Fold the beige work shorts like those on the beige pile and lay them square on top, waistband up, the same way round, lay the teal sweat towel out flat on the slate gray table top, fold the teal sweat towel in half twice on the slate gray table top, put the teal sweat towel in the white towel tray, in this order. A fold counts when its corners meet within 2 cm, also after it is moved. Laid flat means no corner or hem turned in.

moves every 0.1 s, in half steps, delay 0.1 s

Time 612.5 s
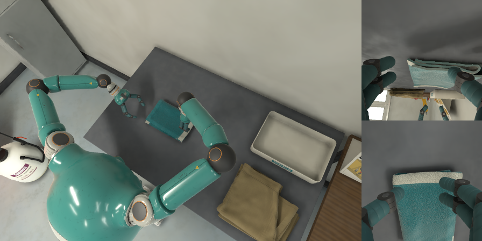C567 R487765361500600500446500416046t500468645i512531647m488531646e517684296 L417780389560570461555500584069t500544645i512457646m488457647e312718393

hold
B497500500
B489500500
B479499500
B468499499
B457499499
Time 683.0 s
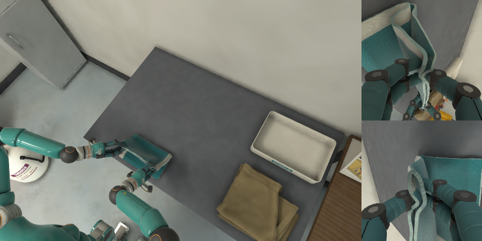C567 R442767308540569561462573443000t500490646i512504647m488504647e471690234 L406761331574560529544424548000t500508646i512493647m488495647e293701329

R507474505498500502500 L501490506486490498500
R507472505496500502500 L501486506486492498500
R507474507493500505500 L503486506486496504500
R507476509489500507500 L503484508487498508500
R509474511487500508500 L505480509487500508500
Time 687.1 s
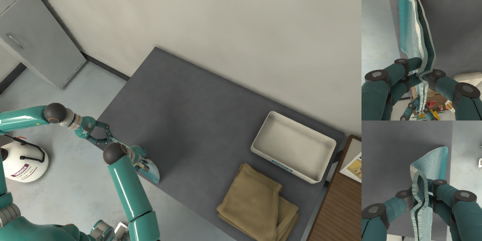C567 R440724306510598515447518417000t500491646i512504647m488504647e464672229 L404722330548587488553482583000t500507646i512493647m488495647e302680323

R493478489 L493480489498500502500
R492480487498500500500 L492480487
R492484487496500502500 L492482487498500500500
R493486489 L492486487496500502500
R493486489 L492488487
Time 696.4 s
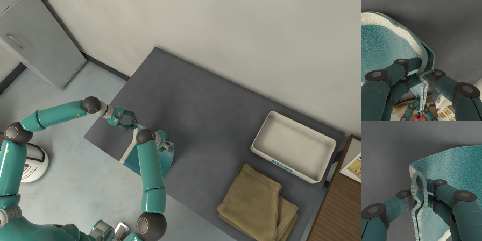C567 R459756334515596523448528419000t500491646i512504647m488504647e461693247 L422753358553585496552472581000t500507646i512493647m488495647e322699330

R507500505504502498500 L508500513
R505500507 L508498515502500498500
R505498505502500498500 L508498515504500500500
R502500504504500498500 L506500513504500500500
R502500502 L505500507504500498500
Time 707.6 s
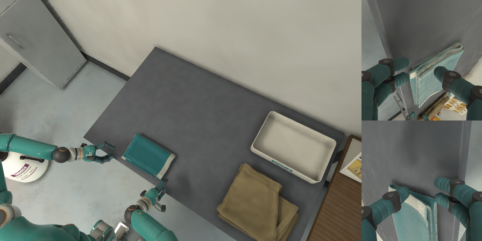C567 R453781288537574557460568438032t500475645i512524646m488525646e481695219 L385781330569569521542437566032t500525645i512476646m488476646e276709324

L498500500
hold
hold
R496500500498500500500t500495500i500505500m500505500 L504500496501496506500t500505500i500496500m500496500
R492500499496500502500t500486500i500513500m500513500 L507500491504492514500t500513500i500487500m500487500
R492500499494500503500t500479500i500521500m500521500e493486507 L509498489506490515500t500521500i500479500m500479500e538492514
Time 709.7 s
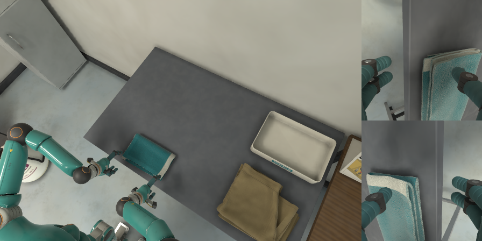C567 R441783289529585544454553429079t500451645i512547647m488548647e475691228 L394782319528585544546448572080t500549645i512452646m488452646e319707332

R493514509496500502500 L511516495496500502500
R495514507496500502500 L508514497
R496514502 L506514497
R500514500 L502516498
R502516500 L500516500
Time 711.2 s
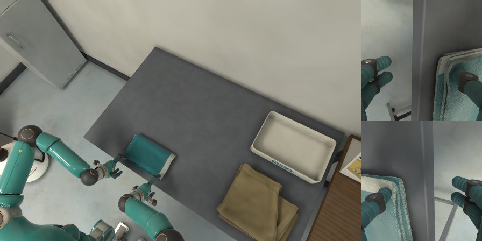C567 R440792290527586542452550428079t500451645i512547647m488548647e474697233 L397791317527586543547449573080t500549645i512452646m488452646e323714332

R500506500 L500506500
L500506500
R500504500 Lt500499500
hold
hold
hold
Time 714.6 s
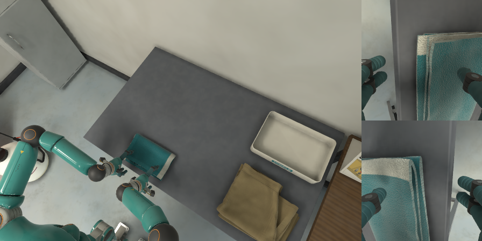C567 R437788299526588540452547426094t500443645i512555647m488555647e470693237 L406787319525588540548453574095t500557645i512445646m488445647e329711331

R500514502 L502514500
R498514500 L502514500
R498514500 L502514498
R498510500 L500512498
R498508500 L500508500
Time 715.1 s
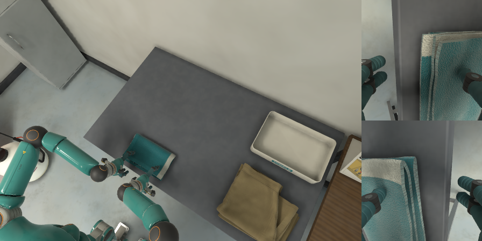C567 R437791299526588540452547426095t500443645i512555647m488555647e470696238 L407791319525588540548453574095t500557645i512445646m488445647e331713331

R498506498 L500504498502500500500
R498504496502500500500 L497504494t500499500
R495502493 L495502493502500498500
R495502491502500498500t500501501 L493502491502500498500
R495502491t500502501 L493502491502500498500t500499501
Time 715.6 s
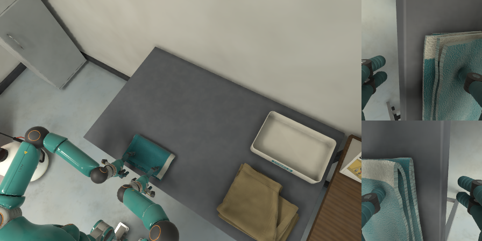C567 R436793298526587541452548427096t500442645i512555647m488555647e470697239 L406792318526587541547451574096t500557645i512445646m488445647e331714331

R495502493502500498500 L495502493502500500500t500499501
L498500496502500500500t500498501
Rt500502500
R500500500t500502500
Lt500498500
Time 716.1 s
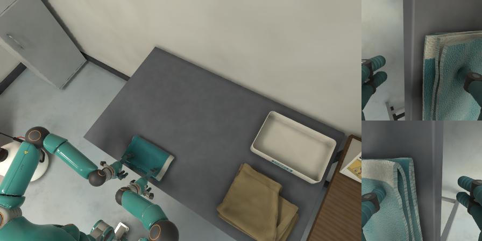C567 R435793297527587542453550427095t500443646i512555647m488555647e470698239 L405792316527586542547450573095t500557646i512445646m488445647e331715331

Rt500502500
R498500498504500500500 L500502498502500498500t500498500
R497502494506500497500t500502500 L497502494504500498500
R495504493505500495500 L495504493506500497500
R495504493506500497500 L495504493506500497500
R495502491504500498500 L495504491506500497500
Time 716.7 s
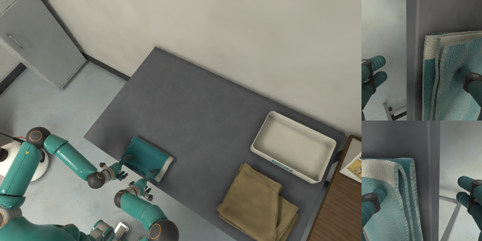C567 R435793296529584545454554429094t500444646i512555647m488555647e470699240 L404793315529584545546446571095t500556646i512445646m488445647e331715331

R493502489504500498500 L495502489505500495500
R493504489505500495500 L493504489505500495500
R493504489505500495500 L493504489506500497500
R493504489506500497500 L492504487506500497500e508502499
R492504487506500497500 L492504487504500498500e508502497
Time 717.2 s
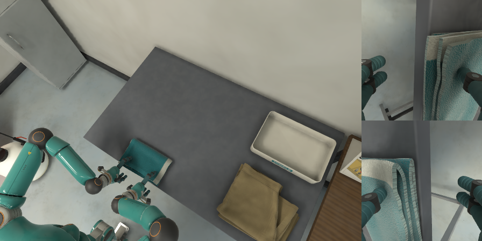C567 R433794293532581549456559432094t500444646i512555647m488555647e469701241 L403794312532581550544441568095t500556646i512445646m488445647e332718330

R490504487506500497500 L493504489504500498500e506506497
R491504489505500495500t500501500 L491504489506500497500e506508499
R493506489504500496500t500500499 L493506489505500495500
R493504489504500498500 L493504489505500495500
R493502489506500497500 L493504489506500497500t500499500
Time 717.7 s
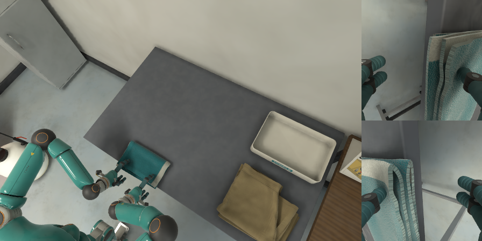C567 R431795290534577553458564435095t500443645i512555647m488555647e468704243 L400795309535577554541436565095t500556646i512445646m488445647e334720330

R493504489506500497500t500501501 L493504489506500497500
R495504491505500495500t500501501 L495502491506500497500
R495502493505500495500 L495502493506500497500
R495502495506500497500 L497502492506500497500
R495502495504500498500 L497504494504500498500
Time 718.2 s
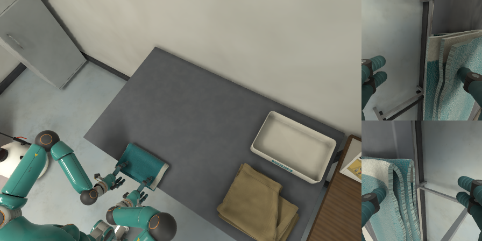C567 R429795288537573557460568439095t500443645i512555647m488555647e467707245 L399795307537573558540432561095t500557646i512445646m488445647e336722329

R498502496502500498500 L498502498
hold
hold
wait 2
R502492502t500505500i500497500m500497500 L500492502t500496500i500504500m500504500
R502482504t500506500i500495500m500495500 L502482504t500495500i500505500m500505500
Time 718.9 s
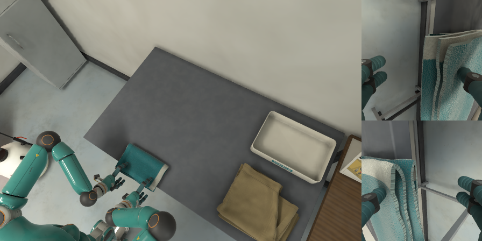C567 R429796287538572558461569440095t500443645i512555647m488555647e466708246 L399795306537572559539431560095t500557646i512445646m488445647e337724329

R505478505t500505500 L505478505t500495500i500505500m500505500
R505482507i500495500m500495500 L505480507i500505500m500505500
R505488509i500495500m500495500 L507486511t500498500i500505500m500505500e498484500
R507494511502500500500t500502500i500495500m500495500e498488500 L510494513502500498500t500498500i500505500m500505500e500488500
R510496513t500503500i500495500m500495500e498492498 L510498515t500497500i500505500m500505500
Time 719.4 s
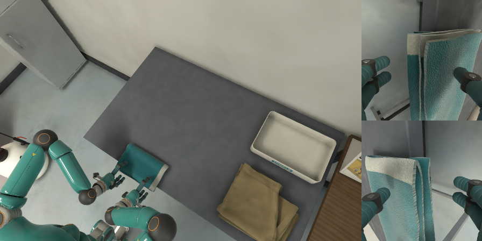C567 R430791289538572558461569440083t500449645i512549647m488549647e467704244 L400791308537572558539431561083t500551645i512451646m488451646e336720329

R510496517t500504500i500495500m500495500 L510498515t500497500i500505500m500505500
R510498517t500504500i500495500m500495500 L510496515t500496500i500505500m500505500
R510498515502500498500i500495500m500495500 L508498515502500500500t500496500i500505500m500505500
R507498511t500503500i500495500m500495500 L508498513t500496500i500505500m500505500
R505498507t500504500i500495500m500495500 L505498507t500496500i500505500m500505500
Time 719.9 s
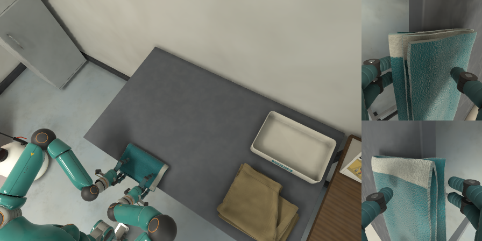C567 R433790293538571559461571441071t500453645i512541647m488541647e467703243 L403790313538571560538429560071t500546645i512459646m488459646e335718330

R502496504t500504500i500495500m500495500 L502496504t500495500i500505500m500505500
R502496502t500505500i500495500m500495500 L502496502t500495500i500505500m500505500
R500494502t500505500i500495500m500495500 L502494502t500495500i500505500m500505500
R500494500t500505500i500495500m500495500 L500494502t500495500i500505500m500505500
R500494500t500505500i500495500m500495500 L500494500t500495500i500505500m500505500
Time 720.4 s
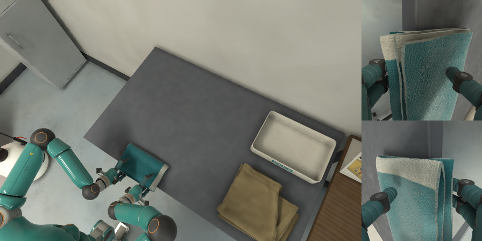C567 R433789294538571559462571441059t500459645i512535647m488535647e468702243 L403789313538571560538429559059t500540645i512465646m488465646e335717330

R500494500t500505500i500495500m500495500 L500494500t500495500i500505500m500505500
R500492500t500505500i500495500m500495500 L500492498t500495500i500505500m500505500
R500492498t500505500i500495500m500495500 L498492498t500495500i500505500m500505500
R500490498t500505500i500495500m500495500 L498490498t500495500i500505500m500505500
R498490498t500505500i500495500m500495500 L500490496t500495500i500505500m500505500
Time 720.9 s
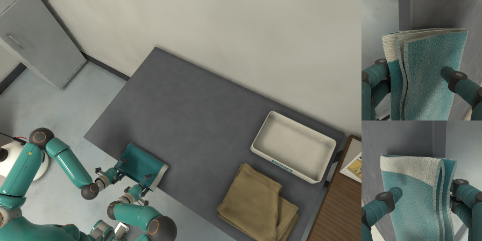C567 R433787294538571559462571441044t500467645i512528647m488528647e468700242 L403787313538571560538429559043t500533646i512472647m488472647e334716330

R498492498t500505500i500495500m500495500 L500492496t500495500i500505500m500505500
R498494496t500505500i500495500m500495500 L498494498t500495500i500505500m500505500
R498494496t500505500i500495500m500495500 L498494498t500495500i500505500m500505500
R498494498t500505500i500495500m500495500 L498494498t500495500i500505500m500505500
R500496498t500505500i500495500m500495500 L500496498t500495500i500505500m500505500
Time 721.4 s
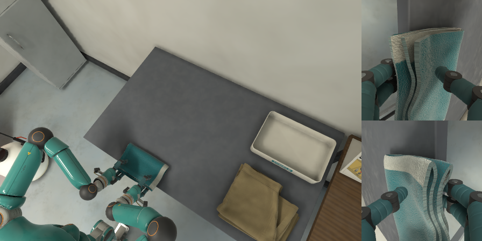C567 R433785293538571560462571441031t500473645i512522647m488522647e468699242 L403785313538571560538429559031t500526645i512479647m488479647e334715330

R500498498t500505500i500495500m500495500 L500496498t500495500i500505500m500505500
R500498498t500505500i500495500m500495500 Lt500495500i500505500m500505500
R498496498t500505500i500495500m500495500 L498498498t500495500i500505500m500505500
Rt500505500i500495500m500495500 Lt500495500i500505500m500505500
Rt500505500i500495500m500494500 L500498500t500495500i500505500m500505500
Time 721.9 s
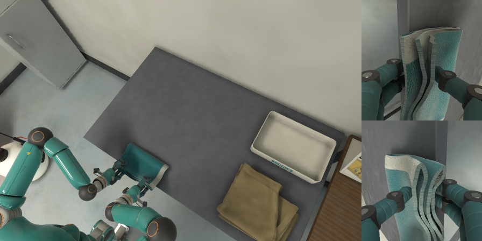C567 R433784293538571559462571441017t500480645i512515647m488515647e468698241 L402784312538571560538429559017t500519646i512485647m488485647e334715330

Rt500505500i500494500m500494500 Lt500495500i500505500m500506500
Rt500506500i500494500m500494500 Lt500494500i500506500m500506500
Rt500506499i500494499m500494499 Lt500493499i500506499m500506499
Rt500505499i500493499m500493499 Lt500497499i500507499m500507499
Rt500502499i500492499m500492499 Li500508499m500508499
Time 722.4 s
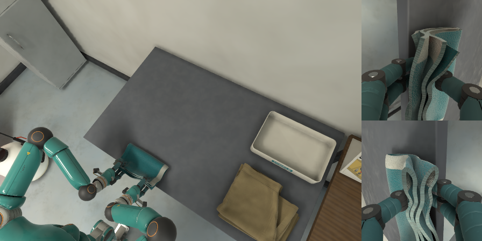C567 R432784293538571559462571441009t500484647i512510648m488510648e468698241 L403784312538571560538429559009t500516647i512490648m488490648e334714330

hold
Ri500492499m500492499 Li500508498m500509498
Rt500510496i500494497m500494497 Lt500492497i500505497m500505497
Rt500516494i500491495m500491495 Lt500486495i500508496m500509496
Rt500521492i500488493m500488493 Lt500481493i500512494m500512494
Ri500488494m500488494 Lt500481492i500513494m500513494
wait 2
R502494504 L502494504t500483493
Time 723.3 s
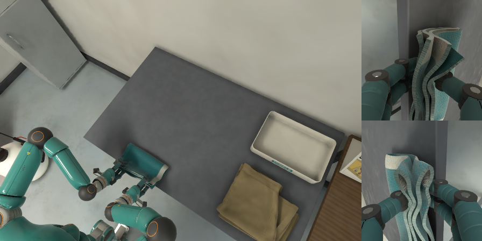C567 R432784293538571559462571441005t500484647i512506647m488506647e468698241 L403784312538571560538429559006t500516647i512493648m488493648e334714330

R505488507498500502500 L505488507498500500500
R507484509496500502500 L505484511496500502500
R507482511496500502500 L507482511e490476503
R508480513496500502500 L510480513498500502500e494476501
R510478515 L510478517498500502500e490478501
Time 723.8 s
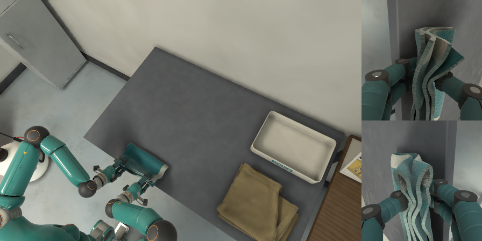C567 R434780295537573558461569439005t500484647i512506647m488506647e469695239 L404780314537572558539431561006t500516647i512493648m488493648e333711330

R510476517498500502500 L510476517496500500500e488480499
R510476515496500502500 L510476515496500500500
R510476515494500503500 L510476515494500503500
R512478517495500505500 L510478517495500505500
R512474519495500505500 L512474519495500505500
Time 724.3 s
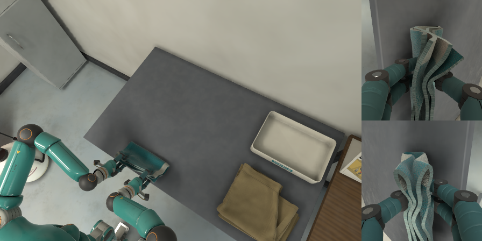C567 R437773300535576555459565436005t500484647i512506647m488506647e470688234 L407773319535576555541435564006t500516647i512493648m488493648e329705330

R512474519495500505500 L512472519493500505500
R512472519493500505500 L512472519492500503500
R512472519492500503500 L512472519494500503500
R512472519494500503500 L512472519495500505500
R512470517495502505500 L510472519493500505500
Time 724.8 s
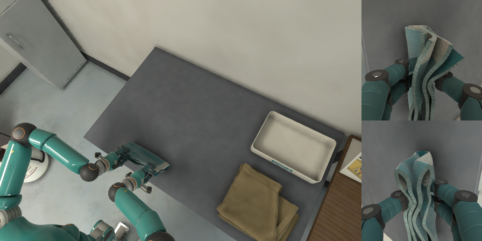C567 R440767304533580550457560433005t500484646i512506647m488506647e470684231 L410766324533580550543440567006t500516647i512493648m488493648e327701330

R512470517493502505500 L510470517493500505500
R510470517493500505500 L510468517493500505500e500478496
R510468517493498505500e493482493 L512468517493500505500e501478494
R512468515493500505500 L510470517493500505500
R512468515493500505500 L510468517493500505500
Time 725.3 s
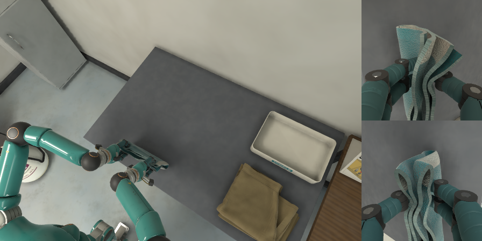C567 R443758309529585545454553429005t500484646i512506648m488507648e469680229 L413758328529585545546447571006t500516646i512493648m488493648e327696328

R510468515493500505500 L510468515493500505500
R510468513493500505500 L510468513493500505500
R507468511493500505500 L507468511493500505500
R505466509495500505500 L505466509494500503500
R505464509494500503500 L505464509496498502500
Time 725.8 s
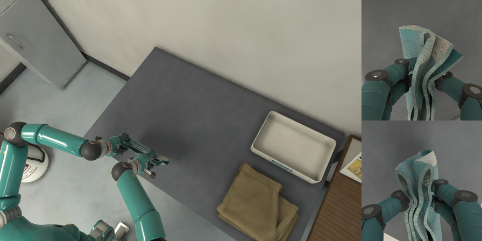C567 R445750313524589539452546425005t500485646i512507648m488507648e468678228 L416749332525589538549455575006t500516646i512493648m488493648e328693327

R507464507 L505464509496498502500
R505462507496500502500 L505462507496500502500
R505462507496500502500e490484499 L505462505496500502500
R505462505496500502500 L505462505496500502500
R503466506496500502500 L503466506496500502500
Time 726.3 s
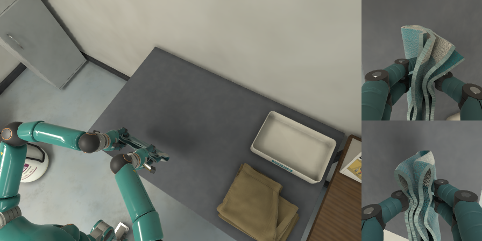C567 R447739315523591535451542424005t500485646i512507648m488507648e466675228 L417739334522591535549458577006t500516646i512493648m488493648e329689326

R503470506496500502500 L503470506496500502500
R502476504496500502500 L503476506496500502500
R502482502496500502500 L502480504496500502500
R502490502
hold
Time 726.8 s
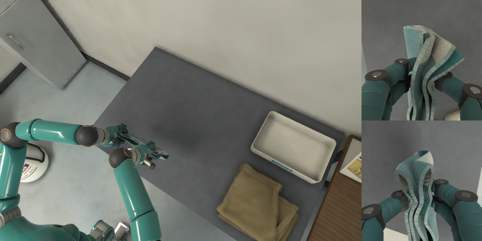C567 R447733315520593532450538422005t500485646i512507648m488507648e465673228 L418732335520593532550462578006t500516646i512493648m488493648e331687324

R500500500
hold
hold
hold
hold
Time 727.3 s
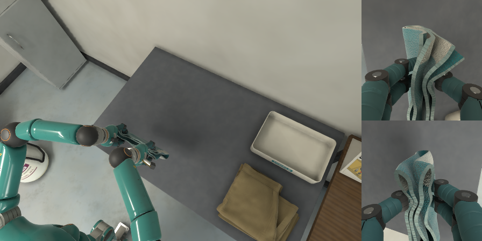C567 R447733316520593532450538422005t500485646i512507648m488507648e465673228 L417732335520593532550462578006t500516646i512493648m488493648e331686324

hold
hold
hold
hold
hold
